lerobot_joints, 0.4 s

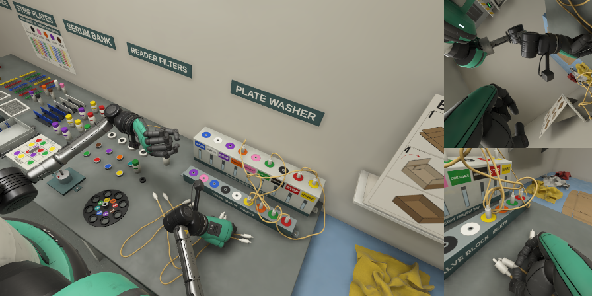R joints 13 23 -46 105 -20 -96 128, 443 -150 -4, 43 13 -89, 25 -97 -2, 0, tips 18 36 106, 19 53 107, 7 44 66, -10 42 58, -21 41 53. L joints 23 24 -17 98 119 -73 -163, 463 16 279, 54 -84 10, 84 54 0, 6, tips 17 -32 106, 18 -62 108, 6 -44 74, -10 -40 66, -21 -39 59. Torso joints 352. Base. Camera 77 -306 754, 63 32 -70, 51 -86 7
{"right_j1.pos": 13.3, "right_j2.pos": 23.0, "right_j3.pos": -46.4, "right_j4.pos": 105.5, "right_j5.pos": -19.6, "right_j6.pos": -96.4, "right_j7.pos": 128.3, "right_grip.pos": 0, "right_thumb_x.pos": 18.2, "right_thumb_y.pos": 36.2, "right_thumb_z.pos": 105.8, "right_index_x.pos": 19.5, "right_index_y.pos": 52.6, "right_index_z.pos": 107.5, "right_middle_x.pos": 6.7, "right_middle_y.pos": 44.1, "right_middle_z.pos": 66.1, "right_ring_x.pos": -10.2, "right_ring_y.pos": 41.7, "right_ring_z.pos": 58.4, "right_little_x.pos": -21.5, "right_little_y.pos": 41.2, "right_little_z.pos": 53.0, "left_j1.pos": 23.0, "left_j2.pos": 24.1, "left_j3.pos": -17.2, "left_j4.pos": 98.2, "left_j5.pos": 118.8, "left_j6.pos": -73.4, "left_j7.pos": -163.2, "left_grip.pos": 6, "left_thumb_x.pos": 17.5, "left_thumb_y.pos": -31.8, "left_thumb_z.pos": 106.1, "left_index_x.pos": 17.9, "left_index_y.pos": -61.9, "left_index_z.pos": 107.6, "left_middle_x.pos": 6.3, "left_middle_y.pos": -43.6, "left_middle_z.pos": 74.1, "left_ring_x.pos": -9.8, "left_ring_y.pos": -39.9, "left_ring_z.pos": 66.3, "left_little_x.pos": -21.5, "left_little_y.pos": -38.7, "left_little_z.pos": 59.4, "t1.pos": 352.2, "forward.pos": 0.0, "left.pos": 0.0, "turn_left.pos": 0.0}

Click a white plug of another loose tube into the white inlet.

{"right_j1.pos": 13.9, "right_j2.pos": 22.7, "right_j3.pos": -45.9, "right_j4.pos": 106.2, "right_j5.pos": -18.8, "right_j6.pos": -98.2, "right_j7.pos": 126.7, "right_grip.pos": 0, "right_thumb_x.pos": 19.9, "right_thumb_y.pos": 52.6, "right_thumb_z.pos": 97.0, "right_index_x.pos": 22.1, "right_index_y.pos": 38.4, "right_index_z.pos": 98.6, "right_middle_x.pos": 6.6, "right_middle_y.pos": 45.1, "right_middle_z.pos": 64.1, "right_ring_x.pos": -10.2, "right_ring_y.pos": 42.7, "right_ring_z.pos": 56.4, "right_little_x.pos": -21.4, "right_little_y.pos": 41.7, "right_little_z.pos": 51.7, "left_j1.pos": 23.0, "left_j2.pos": 24.1, "left_j3.pos": -17.2, "left_j4.pos": 98.2, "left_j5.pos": 118.8, "left_j6.pos": -73.4, "left_j7.pos": -163.2, "left_grip.pos": 6, "left_thumb_x.pos": 17.5, "left_thumb_y.pos": -31.7, "left_thumb_z.pos": 106.2, "left_index_x.pos": 18.2, "left_index_y.pos": -62.0, "left_index_z.pos": 107.5, "left_middle_x.pos": 5.7, "left_middle_y.pos": -43.6, "left_middle_z.pos": 73.9, "left_ring_x.pos": -9.9, "left_ring_y.pos": -39.5, "left_ring_z.pos": 66.1, "left_little_x.pos": -21.3, "left_little_y.pos": -38.6, "left_little_z.pos": 59.4, "t1.pos": 352.2, "forward.pos": 0.1, "left.pos": -0.1, "turn_left.pos": 0.0}
